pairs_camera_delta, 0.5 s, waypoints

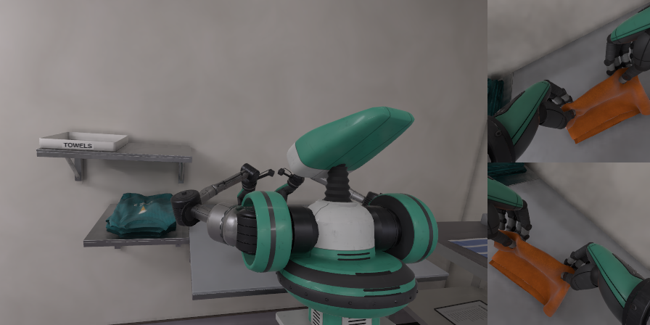R 166 223 1270, -18 98 -9, -49 -1 87, 1, tips 18 41 124, 24 58 126, 3 56 125, -12 49 120, -28 53 109. L 42 225 1212, 18 98 8, 31 2 -95, 2, tips 17 -42 123, 23 -60 125, 3 -59 125, -12 -53 120, -27 -55 109. Base. Camera 1354, 9 -98 -19

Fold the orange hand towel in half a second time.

R: position x=-9 y=+13 z=+24 rotation rx=-4.4 ry=-2.4 rz=-2.9 grip=-1 thumb thumb_x=+1 thumb_y=+31 thumb_z=-16 index index_x=-4 index_y=-20 index_z=-9 middle middle_x=+1 middle_y=-10 middle_z=-5 ring ring_x=+0 ring_y=+0 ring_z=+0 little little_x=+0 little_y=+0 little_z=+0 | L: position x=-6 y=+14 z=+19 rotation rx=-4.4 ry=-1.0 rz=-2.1 grip=-2 thumb thumb_x=+2 thumb_y=-27 thumb_z=-14 index index_x=-2 index_y=+18 index_z=-7 middle middle_x=+1 middle_y=+8 middle_z=-4 ring ring_x=+0 ring_y=+0 ring_z=+0 little little_x=+0 little_y=+0 little_z=+0 | base forward=+0 left=+0 turn_left=+0.0
